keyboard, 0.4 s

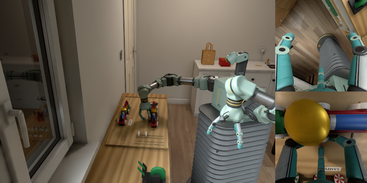R 73 885 1549, 14 99 -1, -57 7 -82, 37, tips 0 -28 147, 25 15 147, -20 12 145. L 406 566 836, 0 100 0, -96 0 29, 142, tips 0 82 147, 71 -41 147, -71 -41 147. Base. Camera 1697, 0 39 92, 100 0 0

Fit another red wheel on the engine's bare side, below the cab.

R> d3 r1 x14 thumb 0 2 -1 index -4 -1 -1 middle 3 -2 -1
